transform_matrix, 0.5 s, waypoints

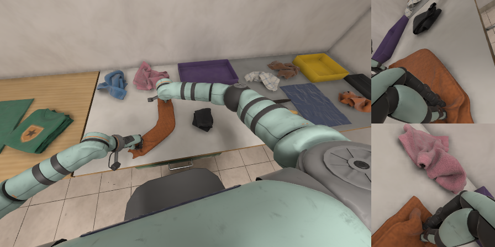R 598 -42 839, 0 0 -100, 100 -9 0, 0, tips 13 33 105, 19 42 106, 3 40 105. L 348 126 840, 0 0 -100, -52 86 0, 0, tips 12 -32 105, 18 -41 105, 4 -40 105. Base. Head -15 55. Camera 104 -17 1397, 48 -15 -86, -26 -97 2
right matrix: 0.089 0.996 -0.002 0.598 0.996 -0.089 -0.001 -0.042 -0.002 -0.002 -1.000 0.839; gripper: 0.000; thumb: 0.013 0.033 0.105; index: 0.019 0.042 0.106; middle: 0.003 0.040 0.105
left matrix: -0.857 -0.516 -0.003 0.348 -0.516 0.857 0.000 0.126 0.002 0.001 -1.000 0.840; gripper: 0.000; thumb: 0.012 -0.032 0.105; index: 0.018 -0.041 0.105; middle: 0.004 -0.040 0.105
base: 0.000 0.000 0.000
head: -0.263 0.959

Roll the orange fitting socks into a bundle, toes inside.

right matrix: 0.090 0.996 -0.001 0.598 0.996 -0.090 0.002 -0.042 0.002 -0.002 -1.000 0.839; thumb: 0.019 0.073 0.077; index: 0.013 0.013 0.087; middle: 0.005 0.027 0.097
left matrix: -0.856 -0.516 -0.002 0.348 -0.516 0.856 0.002 0.125 0.000 0.003 -1.000 0.840; thumb: 0.019 -0.073 0.078; index: 0.013 -0.013 0.087; middle: 0.005 -0.026 0.096
